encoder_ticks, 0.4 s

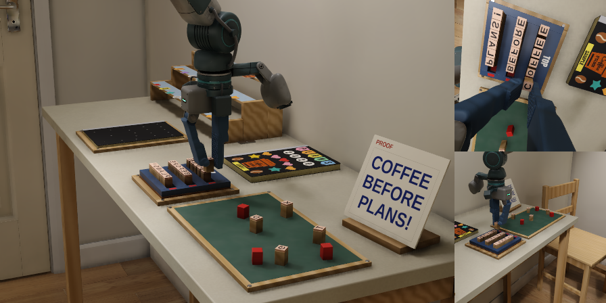R joints -8 61 75 0 44 117, 690 88 56, 0 0 -100, 94 -33 0, 15. Torso joints 266. Camera -233 -922 502, 66 69 -30, 73 -69 0
1962,2738,2904,2048,2549,3377,15,266

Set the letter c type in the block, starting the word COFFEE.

1963,2743,2902,2048,2547,3381,12,266
